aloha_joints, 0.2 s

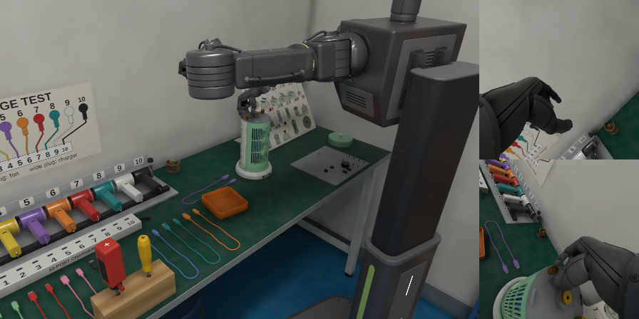R joints 87 -1 -114 74 63 -39 53, 538 150 1056, -1 0 -100, 74 67 -1, 11, tips 11 22 105, 15 54 106, 6 38 63, -9 34 57, -18 34 50. L joints 78 97 -84 130 33 -43 66, 487 386 1229, 42 4 -91, -90 -8 -42, 23, tips 13 -15 104, 13 -64 105, 6 -37 62, -8 -33 55, -18 -33 50. Torso joints 917. Base. Camera -588 836 1582, 76 -45 -48, -50 -87 2
[1.362, 1.686, -1.474, 2.269, 0.569, -0.749, 1.149, 0.29, 0.013, -0.015, 0.104, 0.013, -0.064, 0.105, 0.006, -0.037, 0.062, -0.008, -0.033, 0.055, -0.018, -0.033, 0.050, 1.520, -0.022, -1.986, 1.289, 1.100, -0.673, 0.916, 0.13, 0.011, 0.022, 0.105, 0.015, 0.054, 0.106, 0.006, 0.038, 0.063, -0.009, 0.034, 0.057, -0.018, 0.034, 0.050, 0.917, 0.000, 0.000, 0.000]

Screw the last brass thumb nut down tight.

[1.362, 1.686, -1.474, 2.269, 0.569, -0.749, 1.149, 0.29, 0.012, -0.015, 0.104, 0.013, -0.064, 0.105, 0.006, -0.037, 0.062, -0.008, -0.033, 0.055, -0.017, -0.032, 0.049, 1.522, -0.020, -1.985, 1.292, 1.100, -0.675, 0.917, 0.13, 0.013, 0.023, 0.105, 0.013, 0.055, 0.106, 0.006, 0.037, 0.063, -0.009, 0.034, 0.056, -0.018, 0.033, 0.050, 0.917, 0.000, 0.000, 0.000]
